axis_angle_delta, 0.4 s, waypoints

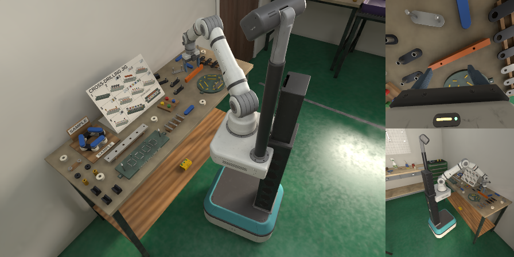R 548 -405 85, 0 0 -100, -52 -85 0, 88. Base. Camera -179 896 1136, 34 -57 -75, -90 -43 -8

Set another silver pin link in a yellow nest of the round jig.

position: 13.3 -2.2 -0.9; rotation: -0.04 -0.01 -1.00 12.8
